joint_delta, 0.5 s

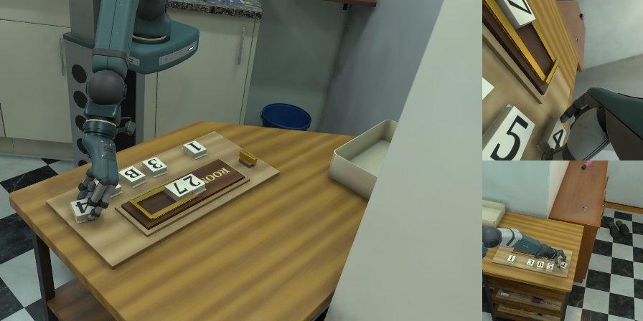R joints 61 47 88 -1 -40, 384 -617 32, -22 -41 -89, 86 -51 2, 33, tips 15 12 124, 15 78 125, 6 44 74. Torso joints 558. Camera 913 -1145 660, -32 77 -56, 88 46 14

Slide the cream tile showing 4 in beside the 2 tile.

R499504494507500480t500513499i501485498m500500497
